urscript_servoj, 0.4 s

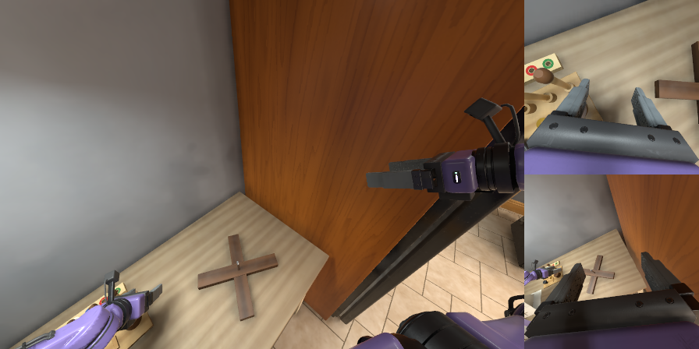R joints -26 64 -89 137 74 114 -17, 323 -360 1337, 76 31 -57, 28 -95 -15, 94. L joints 104 80 39 134 8 53 64, 436 269 915, 60 -9 -80, -14 -99 1, 72. Torso joints 837. Base. Camera 132 -26 1565, 74 -24 -63, -31 -95 0
servoj([-0.4561, 1.1256, -1.5562, 2.3897, 1.2880, 1.9973, -0.2914]) # right
rq_move(0) # right
servoj([1.8176, 1.3900, 0.6798, 2.3454, 0.1482, 0.9198, 1.1090]) # left
rq_move(61) # left
set_torso([0.837])
set_base([0.000, 0.000, 0.0000])

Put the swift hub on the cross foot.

servoj([1.8057, 1.5543, 0.6346, 2.4194, 0.0350, 1.1621, 1.1971]) # left
